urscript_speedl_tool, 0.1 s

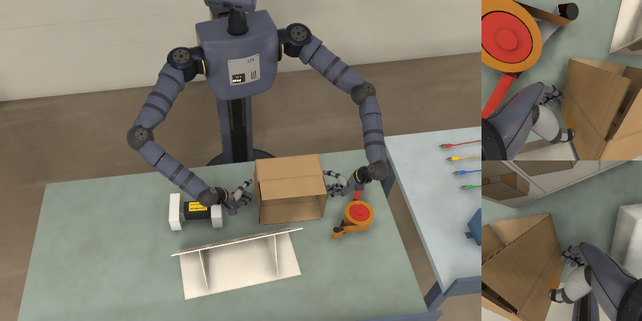R -26 1405 960, 71 11 70, -3 99 -12, 65, tips 15 7 124, 21 87 125, 4 87 125, -13 88 122, -27 88 110. L 274 1404 987, -82 24 53, -7 -94 32, 64, tips 15 -7 124, 21 -86 125, 4 -87 125, -12 -88 122, -27 -89 109. Base. Camera 2273, -3 79 62, 100 4 0

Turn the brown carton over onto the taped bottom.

speedl(in_tool([0.016, -0.002, 0.041, 0.00, 0.00, 0.00]), a=5) # right
rq_move(83) # right
set_thumb([0.000, 0.000, 0.000]) # right
set_index([0.000, 0.000, 0.000]) # right
set_middle([0.000, 0.000, 0.000]) # right
set_ring([0.000, 0.000, 0.000]) # right
set_little([0.000, 0.000, 0.000]) # right
speedl(in_tool([0.038, 0.006, 0.062, 0.00, 0.00, 0.00]), a=5) # left
rq_move(84) # left
set_thumb([0.000, 0.000, 0.000]) # left
set_index([0.000, 0.000, 0.000]) # left
set_middle([0.000, 0.000, 0.000]) # left
set_ring([0.000, 0.000, 0.000]) # left
set_little([0.000, 0.000, 0.000]) # left
set_base([0.000, 0.000, 0.00])
